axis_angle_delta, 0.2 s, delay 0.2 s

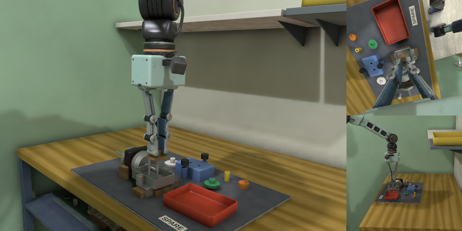R 499 149 108, 0 -1 -100, -100 1 0, 12. Base. Camera 95 -313 288, 68 71 -19, 72 -69 3

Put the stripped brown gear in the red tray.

position: 0.4 -3.1 2.7; rotation: -0.04 0.98 -0.22 0.3; gripper: 0.9
